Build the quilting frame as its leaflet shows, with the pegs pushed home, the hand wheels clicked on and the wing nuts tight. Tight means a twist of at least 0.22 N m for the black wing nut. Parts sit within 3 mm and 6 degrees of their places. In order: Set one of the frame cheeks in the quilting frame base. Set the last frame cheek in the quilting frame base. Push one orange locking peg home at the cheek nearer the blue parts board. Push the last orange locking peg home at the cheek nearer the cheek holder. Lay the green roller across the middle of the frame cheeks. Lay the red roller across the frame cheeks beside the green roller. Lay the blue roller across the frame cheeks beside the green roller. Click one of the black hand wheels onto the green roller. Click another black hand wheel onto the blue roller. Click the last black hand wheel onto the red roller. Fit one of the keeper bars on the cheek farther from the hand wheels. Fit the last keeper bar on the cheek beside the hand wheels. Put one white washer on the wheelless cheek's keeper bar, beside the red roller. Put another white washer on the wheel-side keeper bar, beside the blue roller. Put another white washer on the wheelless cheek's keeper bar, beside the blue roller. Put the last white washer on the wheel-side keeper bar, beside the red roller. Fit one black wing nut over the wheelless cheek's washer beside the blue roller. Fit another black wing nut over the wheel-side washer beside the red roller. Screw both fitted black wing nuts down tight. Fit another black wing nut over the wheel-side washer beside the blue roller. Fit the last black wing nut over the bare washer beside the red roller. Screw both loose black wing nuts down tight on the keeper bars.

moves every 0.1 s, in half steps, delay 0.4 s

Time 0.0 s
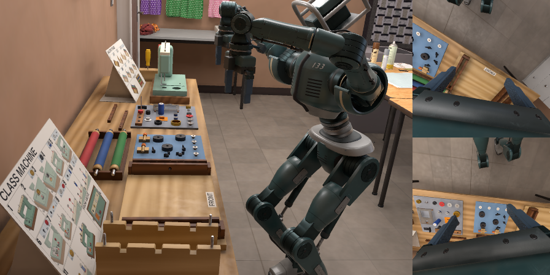C521 R521579656500600501541501409110e535537728 L527580552500600500541500409110e598538533

hold
R500496500 L500494500
R500482500e500482500 L500482500e500482500
R500466500e500464500 L500466500e500464500
R500452500e500454500 L500452500e500454500
R500446500e502454499 L500446500e499454503
R500450500e502456499 L500452500e499456503
R500456500e500458500 L500458500e500458500
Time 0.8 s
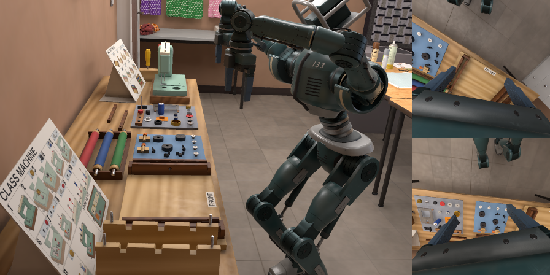C521 R521577656500600501541501409110e535536728 L527577552500600500541500409110e598537533

R500458500e500458500 L500458500e500458500
R500460500e500460500 L500460500e500458500
R500464500e498460501 L500464500e500460500
R500474500e497464503 L500474500e500464496
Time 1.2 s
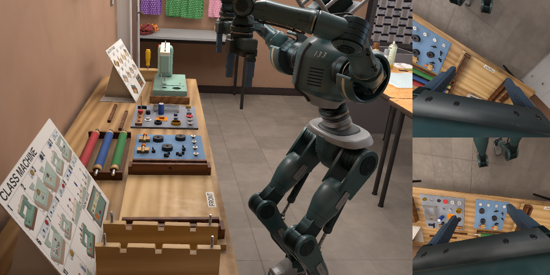C521 R521566656500600501541501409110e536526728 L527566552500600500541500409110e598527533

L500488500
hold
hold
hold
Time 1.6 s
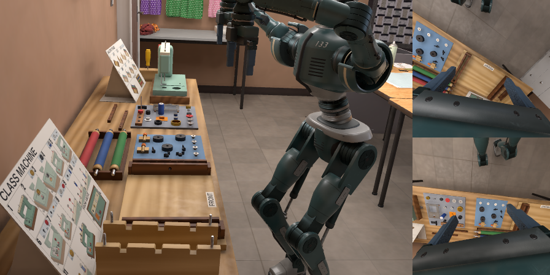C521 R521558656500600501541501409110e535517728 L527558552500600500541500409110e598518533

hold
hold
B506503498
B516507494
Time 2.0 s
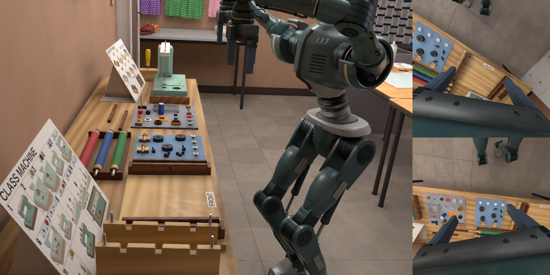C521 R521557656500600501541501409110e535515728 L527558552500600500541500409110e598516533

B528513491
B538517488
B546521485
B553524482
B558526480
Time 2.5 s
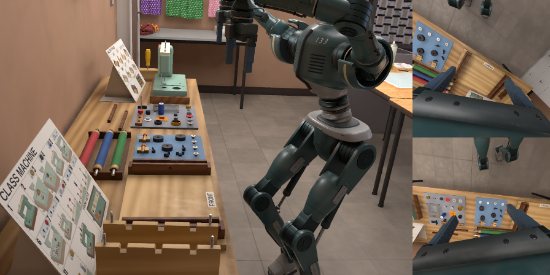C521 R520557655499600500541501409110e534515727 L525557551499600500540500409110e595516531

B560526479
B562527479
B559527480
B556525481
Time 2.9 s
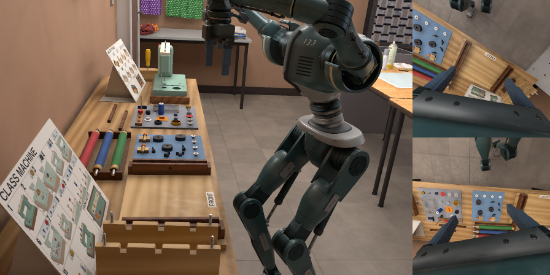C521 R506557644499600501537501407110e524515715 L507557540500600500537500407110e577516517

B551523483
B543519486
B534516488
B524511491
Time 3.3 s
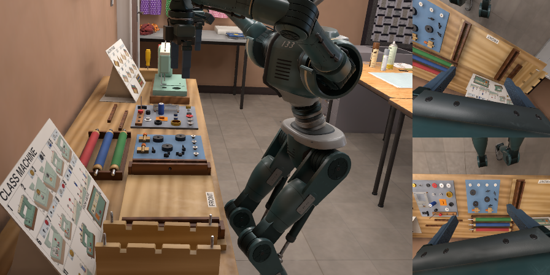C521 R487557630500600501531501405110e509515700 L481558526500600500531500405110e550516499

B513506495
hold
hold
hold
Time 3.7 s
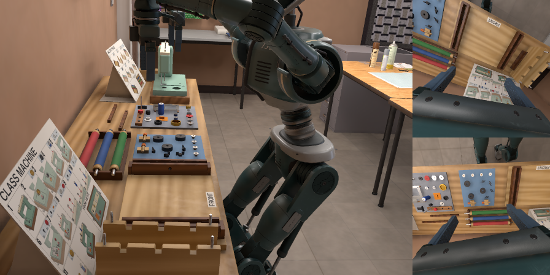C521 R472557621500600501527501404110e498515690 L462558517500600500526500404110e530516487

hold
hold
hold
hold
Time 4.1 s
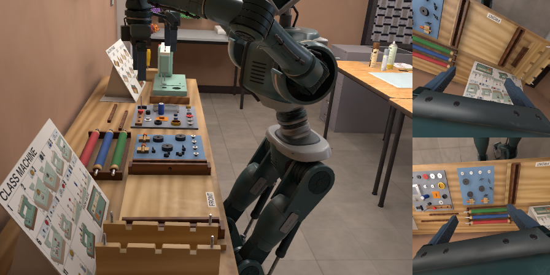C521 R470557619500600501526501403110e496515688 L459557516500600500526500403110e526516485

L505510487500484500460
L510522469500466500460
L515538447500442500460
L520550429500422500460
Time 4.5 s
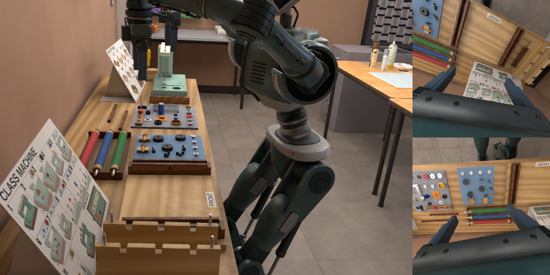C521 R470557619500600501526501403110e496515688 L459557516500600500526500403110e526516485

L523556421500412500460e540516458
L524556419500410500460e542514461
L525554420500410500500e539518465
L525556420500410500500e538520467
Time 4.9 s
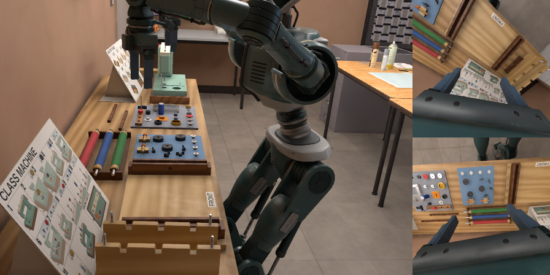C521 R470557619500600501526501403110e496515688 L461563508500600500554500416085e529518481

L524558419500410500500
L523556419500410500500e531538466
L524558419499408498500e531544466
L525558420499408498500e530548469
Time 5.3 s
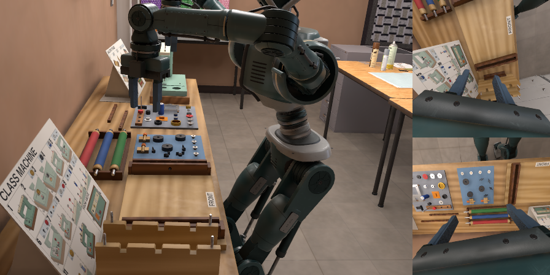C521 R470557619500600501526501403110e496515688 L466575491500600500594500467049e538521472

L525556420498410501500
L523556421498412501500
L523556421500410500500e520538482
L523556421500410500500e519536485
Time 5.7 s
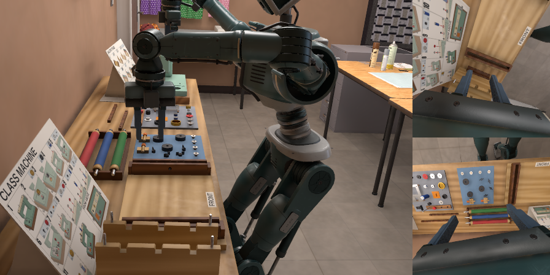C521 R470557619500600501526501403110e496515688 L471587474501600500595499532040e544529465

L525556420497410499500e517532488
L522552424497416499500e510522493
L518542439498432501500
L512528459498454501500
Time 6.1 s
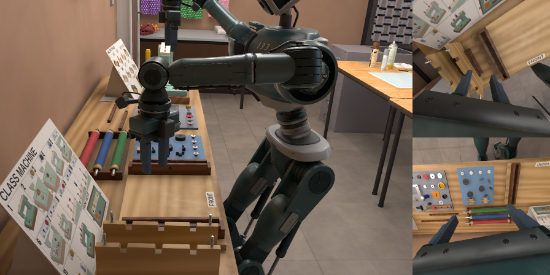C521 R470557619500600501526501403110e496515688 L476599457500600501555499584040e550537461

L506514480500476500500
hold
hold
hold
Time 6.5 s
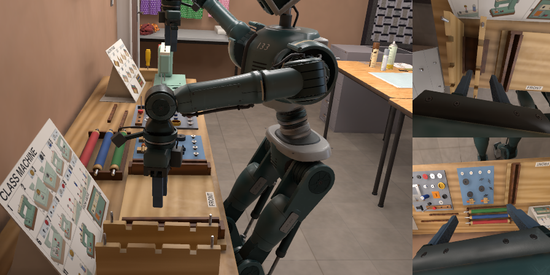C521 R470557619500600501526501403110e496515688 L480609443501600500503500600040e552542459

hold
L500500500
L500502500
L501512502
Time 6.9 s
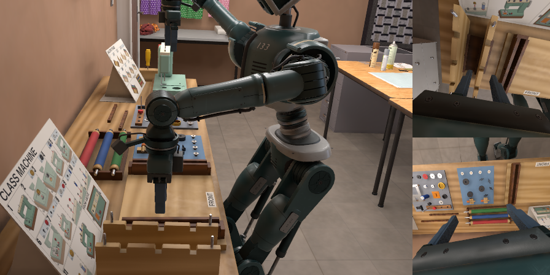C521 R470557619500600501526501403110e496515688 L481610441501600500496500600040e552543459

L501524502
L503542501
L503554501499498503500
L501554502
L501548502
L501544502
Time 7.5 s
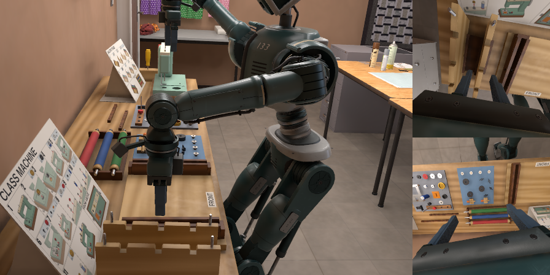C521 R470557619500600501526501403110e496515688 L481613442501600500497500600040e552544459

L500542500
L500536500
L500528500
L500516500
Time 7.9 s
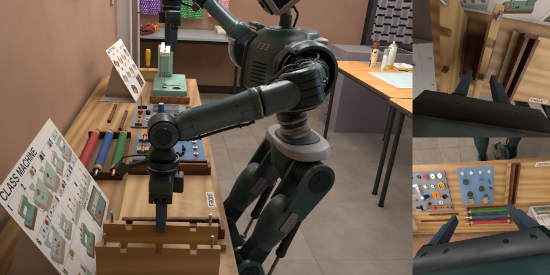C521 R470557619500600501526501403110e496515688 L481624442500600500496500600040e551548458

hold
hold
L500498500500500500460
hold
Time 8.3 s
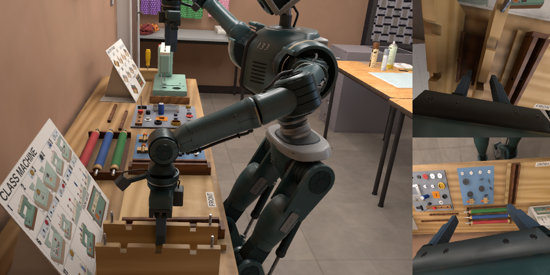C521 R470557619500600501526501403110e496515688 L481632442500600500496500600040e550551459

hold
hold
hold
hold
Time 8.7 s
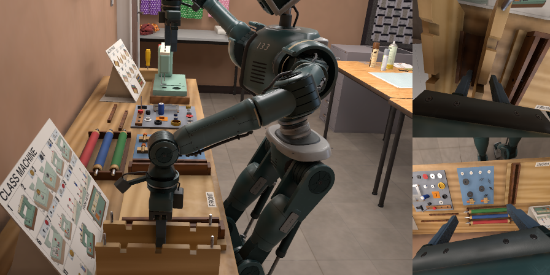C521 R470557619500600501526501403110e496515688 L481632442500600500496500600035e550551459

hold
hold
L500484500
L500464500
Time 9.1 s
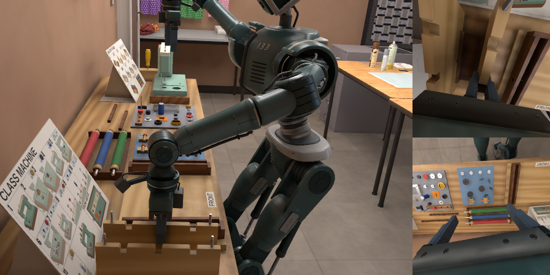C521 R470557619500600501526501403110e496515688 L481632442500600500496500600014e550551459

L498436501
L499418507
L497418528
L496432554
L495458581
L496480601499498498500
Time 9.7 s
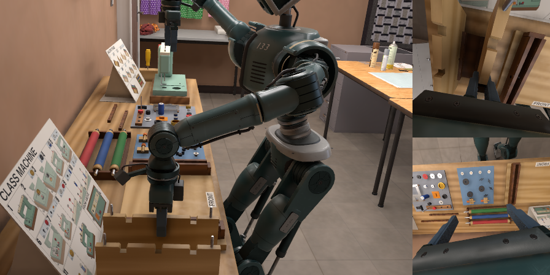C521 R470557619500600501526501403110e496515688 L481625442500600500496500600014e551549458

L496492607e487484506
L494494608e482482508
L495494610502500499500e478482510
L495496610502498499500
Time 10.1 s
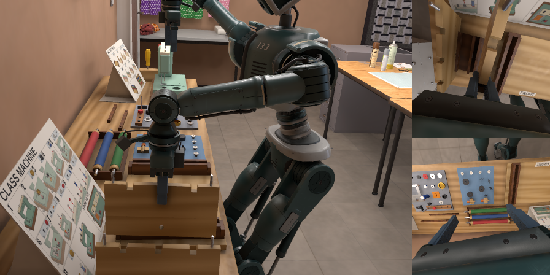C521 R470557619500600501526501403110e496515688 L481612452499600499496501600014e555544458

L495496610
L495498610
L495500610
L495500610502498499500e445482529
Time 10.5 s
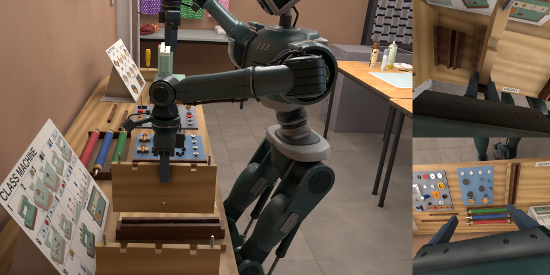C521 R470557619500600501526501403110e496515688 L480611475501600499495501600014e551541459

L495498610e441478536
L495496610e438480542
L495498610500500500500e436486547
L494498608500498500500e435488554
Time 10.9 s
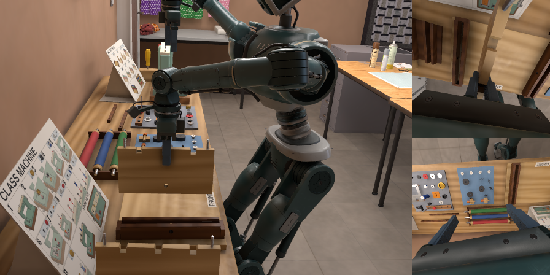C521 R470557619500600501526501403110e496515688 L479610498501600499494501600014e542538463

L494500608e435488560
L496498607
L496498607
L494498608500498500500
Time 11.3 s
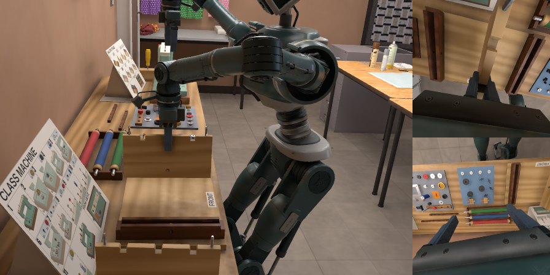C521 R470557619500600501526501403110e496514688 L478610521501600499493501600014e529534472

L495500605
L496504597
L498514563502500499500
L499520527
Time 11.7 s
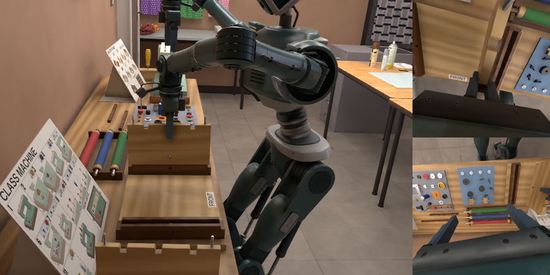C521 R470557619500600501526501403110e496515688 L477611544501600499492501600014e516532486

L499516503
hold
hold
hold
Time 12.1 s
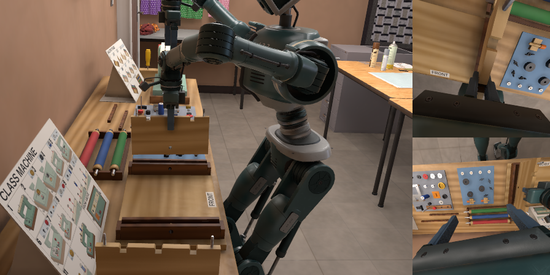C521 R470557620500600501526501403110e496515688 L476612564502600499491501600014e506533500

hold
hold
hold
L503508497
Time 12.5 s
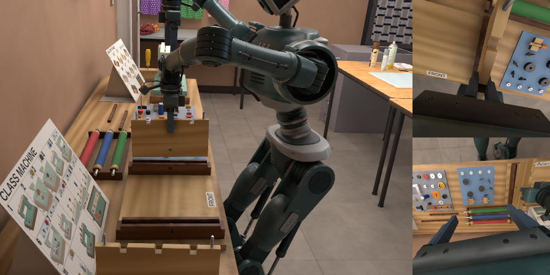C521 R470557619500600501526501403110e496515688 L476615564502600500491500600014e505535501

L504518494
L505524496e498506501
L501522497e497504503
L502518499
L500514500
L497508499500498500500
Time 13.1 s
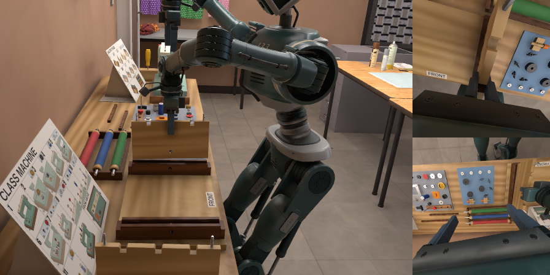C521 R470557619500600501526501403110e496515688 L476616563502600500491501600014e505536500

L495502498
L495498498
L497498499
L500502500
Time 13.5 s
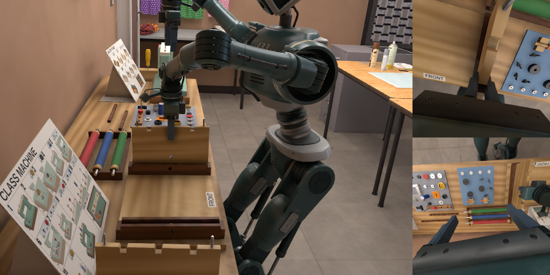C521 R470557619500600501526501403110e496515688 L477621563502600500491500600014e505537501

L502506499
L502508499499500503500
L502506499
hold
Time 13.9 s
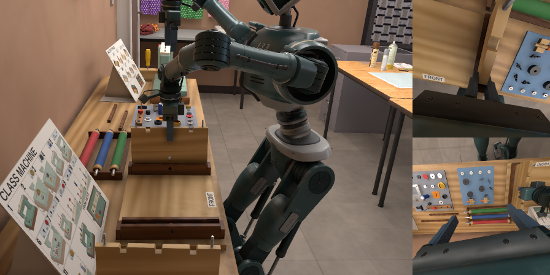C521 R470557619500600501526501403110e496515688 L476621563502600500490500600014e505537501

L500500500
L500500500
hold
L500500500
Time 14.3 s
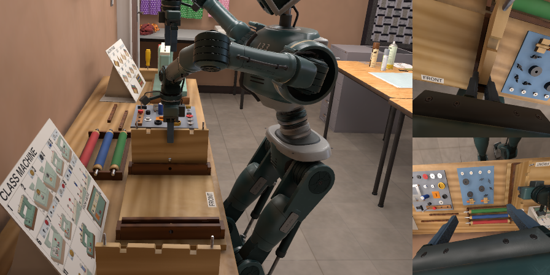C521 R470557619500600501526501403110e496515688 L476623563501600500491500600014e505538501

L500506500
L502512499
L502518499
L502522499499500503500
L502522499
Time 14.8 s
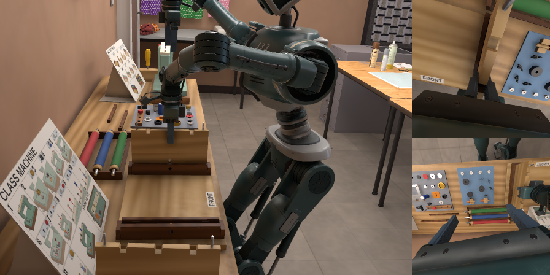C521 R470557619500600501526501403110e496515688 L476623563501600500491500600014e504538501

L502518499
L502508499
hold
hold
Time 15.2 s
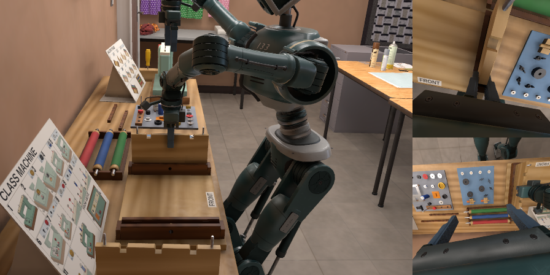C521 R470557619500600501526501403110e496515688 L476628563500600500490500600014e504540501

L502502499500500500522
hold
L500502500
hold
hold
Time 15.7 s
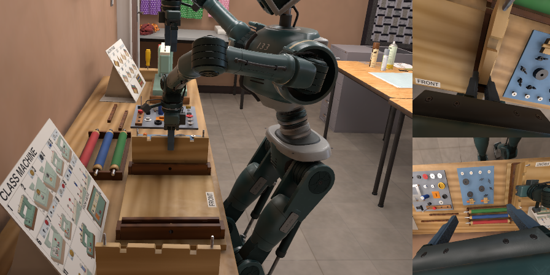C521 R470557619500600501526501403110e496515688 L476629563500600500490500600014e503541501

hold
hold
hold
hold
L500484500
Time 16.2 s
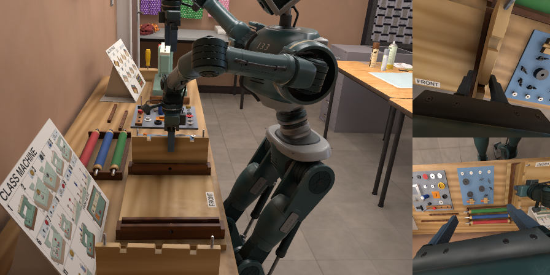C521 R470557619500600501526501403110e496515688 L477630563500600500490500600036e503541501

L500464500
L500440496
L500428485500500500504
L501434453
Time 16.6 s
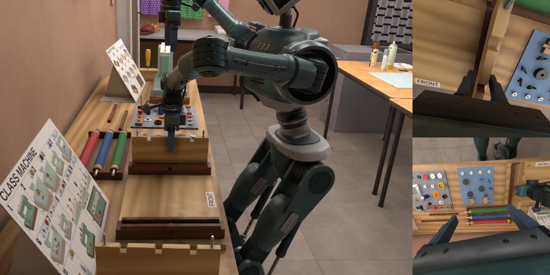C521 R470557619500600501526501403110e496515688 L477629563500600500490500600036e503541501

L505450423
L503470402
L505486395499502498500e559492427
L506496392
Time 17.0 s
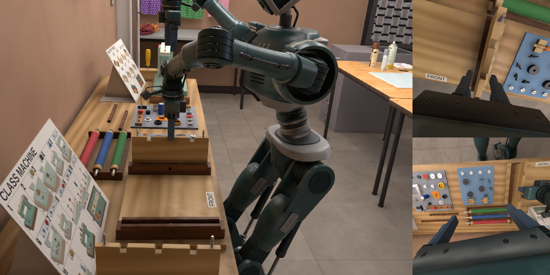C521 R470557619500600501526501403110e496515688 L477617561499600500491500600040e506535499

L505498390
L505500390
L506500392
L504500393498502501500
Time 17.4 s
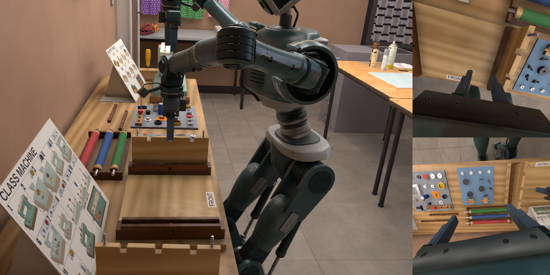C521 R470557619500600501526501403110e496515688 L478611540500600500491500600040e517532484

L505500390e561510461
L504500393
L505498390
L506500392499502498500
